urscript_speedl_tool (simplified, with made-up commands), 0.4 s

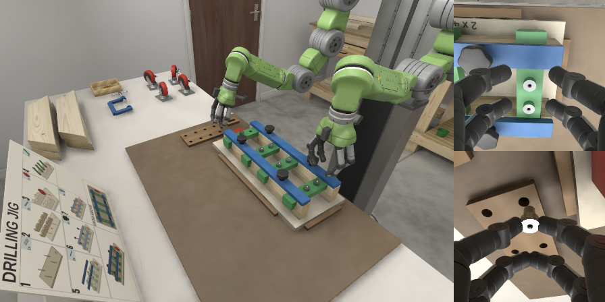R -47 542 903, -34 94 -8, 24 0 -97, 10, tips 18 -12 146, 18 14 147, -18 5 143, -18 -5 143. L 269 470 542, -1 100 0, 52 1 -85, 34, tips 18 25 146, 18 -25 147, -18 -25 147, -18 25 146. Base. Camera 1481, -1 61 79, 100 1 0

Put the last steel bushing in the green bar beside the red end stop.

right: speedl(in_tool([0.079, 0.158, -0.128, 0.00, 0.00, 0.00]), a=5)
right: rq_move(255)
right: set_thumb([0.000, 0.000, 0.000])
right: set_index([0.000, 0.000, 0.000])
right: set_middle([0.000, 0.001, 0.003])
right: set_ring([0.000, -0.001, 0.003])
left: speedl(in_tool([0.042, 0.226, -0.001, 0.00, 0.00, 0.00]), a=5)
left: rq_move(190)
left: set_thumb([0.000, 0.000, 0.000])
left: set_index([0.000, 0.000, 0.000])
left: set_middle([0.000, 0.000, 0.000])
left: set_ring([0.000, 0.000, 0.000])
set_base([0.000, 0.000, 0.000])
